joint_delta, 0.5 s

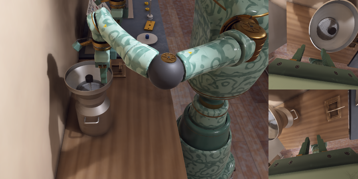R joints 102 34 -93 104 -113 100 44, 452 -108 345, 1 12 -99, -8 -99 -12, 26. L joints 100 37 -90 95 130 -112 94, 498 180 351, 2 1 -100, -1 -100 -1, 55. Torso joints 383. Base. Camera 415 947 987, -2 -73 -68, -100 3 0

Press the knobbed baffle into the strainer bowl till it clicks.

R499500499499499499500500 L542587505597565456536500 T501 B500500500
